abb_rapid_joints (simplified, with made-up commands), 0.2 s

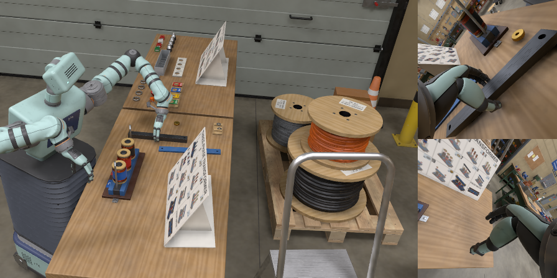R joints 140 95 -95 121 -115 90 -150, 502 -258 1053, 0 0 -100, 100 0 0, 66, tips 12 0 105, 18 79 106, 3 79 105. L joints 107 117 -109 124 143 -50 -47, 408 346 835, 0 0 -100, -42 91 0, 44, tips 13 -11 105, 20 -68 106, 5 -68 105. Torso joints 126. Base. Camera 1437 -1107 2085, -37 73 -58, 87 49 6
T_ROB_R: MoveAbsJ [140.5,95.3,-94.9,121.4,-115.0,90.1,-150.1], v10, fine, tool0;
T_ROB_R: g_MoveTo 66.0;
T_ROB_R: Set_thumb [12.4,0.0,104.8];
T_ROB_R: Set_index [17.8,78.6,105.7];
T_ROB_R: Set_middle [2.9,78.6,105.4];
T_ROB_L: MoveAbsJ [107.3,117.0,-109.0,123.5,142.8,-50.1,-47.4], v10, fine, tool0;
T_ROB_L: g_MoveTo 44.2;
T_ROB_L: Set_thumb [12.8,-11.1,104.6];
T_ROB_L: Set_index [19.8,-67.8,105.5];
T_ROB_L: Set_middle [5.2,-67.8,105.4];
Set_torso [126.3];
Set_base [0.0,0.0,0.0];

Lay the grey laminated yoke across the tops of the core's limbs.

T_ROB_R: g_MoveTo 65.7;
T_ROB_R: Set_thumb [12.5,0.9,104.8];
T_ROB_R: Set_index [17.7,78.0,105.7];
T_ROB_R: Set_middle [2.9,78.8,105.4];
T_ROB_L: MoveAbsJ [107.3,116.7,-109.0,123.4,142.7,-49.9,-47.4], v10, fine, tool0;
T_ROB_L: g_MoveTo 44.5;
T_ROB_L: Set_thumb [12.9,-10.8,104.6];
T_ROB_L: Set_index [19.7,-67.2,105.5];
T_ROB_L: Set_middle [5.2,-67.6,105.4];
Set_base [0.0,0.2,0.0];
